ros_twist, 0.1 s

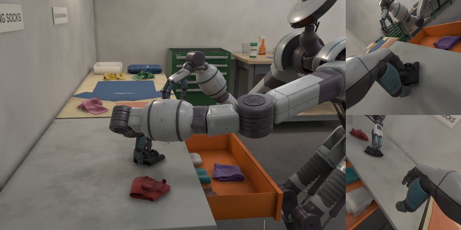R 671 -335 954, 13 6 -99, 90 42 14, 65, tips 21 15 153, 30 101 154, 6 101 155. L 858 101 844, -8 -18 -98, 34 92 -20, 66, tips 21 -15 153, 30 -102 154, 6 -101 155. Base. Camera 906 1321 1394, -13 -94 -30, -99 13 1

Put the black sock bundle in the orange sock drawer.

right_twist: {linear: {x: 0.000, y: 0.000, z: 0.000}, angular: {x: 0.00, y: 0.00, z: 0.00}}
right_gripper: {position: 0.065}
right_thumb: {thumb_x: 0.000, thumb_y: 0.000, thumb_z: 0.000}
right_index: {index_x: 0.000, index_y: 0.000, index_z: 0.000}
right_middle: {middle_x: 0.000, middle_y: 0.000, middle_z: 0.000}
left_twist: {linear: {x: -0.001, y: 0.004, z: -0.029}, angular: {x: 0.00, y: 0.00, z: 0.00}}
left_gripper: {position: 0.067}
left_thumb: {thumb_x: 0.000, thumb_y: 0.000, thumb_z: 0.000}
left_index: {index_x: 0.000, index_y: 0.000, index_z: 0.000}
left_middle: {middle_x: 0.000, middle_y: 0.000, middle_z: 0.000}
cmd_vel: {linear: {x: 0.000, y: 0.000}, angular: {z: 0.00}}
